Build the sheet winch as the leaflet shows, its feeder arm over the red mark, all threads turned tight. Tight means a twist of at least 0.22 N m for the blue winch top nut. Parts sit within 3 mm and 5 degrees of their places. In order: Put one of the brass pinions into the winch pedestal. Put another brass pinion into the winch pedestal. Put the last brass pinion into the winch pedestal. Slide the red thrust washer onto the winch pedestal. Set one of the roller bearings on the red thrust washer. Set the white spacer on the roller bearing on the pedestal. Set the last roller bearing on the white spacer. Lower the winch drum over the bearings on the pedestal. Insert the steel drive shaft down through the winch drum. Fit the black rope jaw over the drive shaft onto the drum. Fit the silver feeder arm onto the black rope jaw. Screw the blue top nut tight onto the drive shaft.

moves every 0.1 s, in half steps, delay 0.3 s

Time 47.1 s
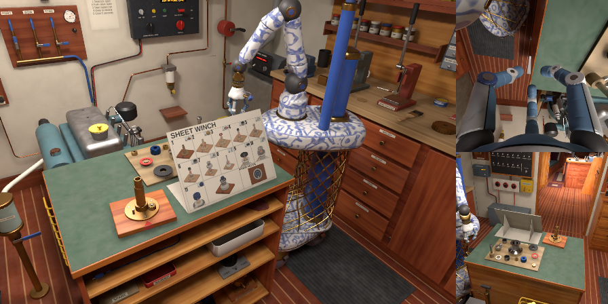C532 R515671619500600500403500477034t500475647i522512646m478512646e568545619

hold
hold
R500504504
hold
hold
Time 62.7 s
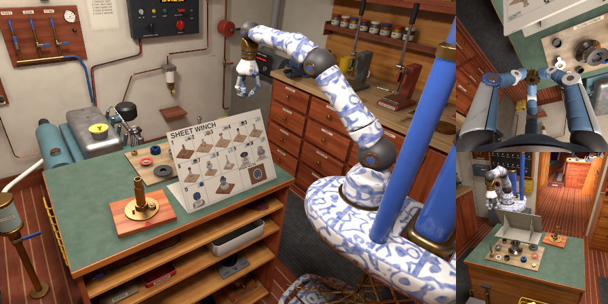C532 R521621560499600500404499529021t500482646i517509645m484509646e575570500

B500504497
B500505499
B501510498
B501517496
B501523494
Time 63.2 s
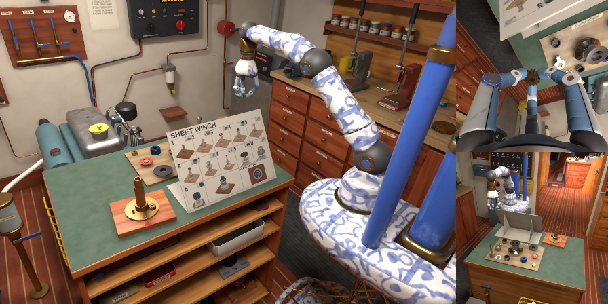C532 R521621560500600500405500532021t500482646i517509645m484509646e571569496

B502529492
B502535491
B503541490
B503545489
B503549487
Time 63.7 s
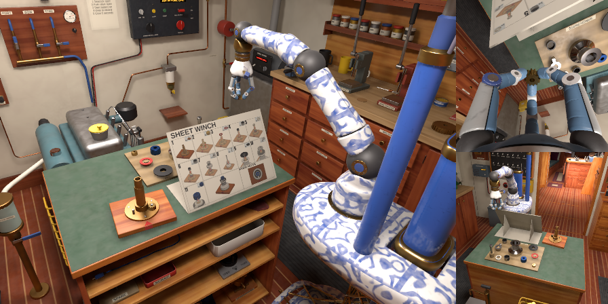C532 R516621556500600500406500534021t500482646i517509645m484509646e565569492

R500500500 B503552486
B504556486
B504557486
B504558485
Rt501508496i489492493 B504559484
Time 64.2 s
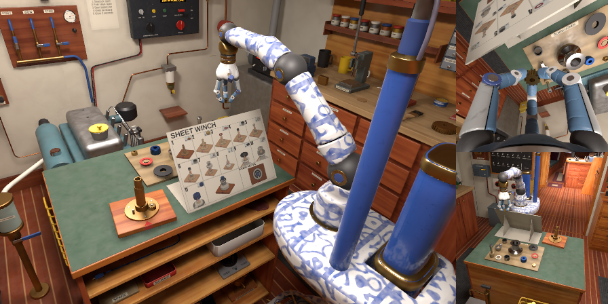C532 R500621544500600500408500538021t500482646i517509645m484509646e548569480

B504559485
B503558485
B503556486
B503554486
B504551487
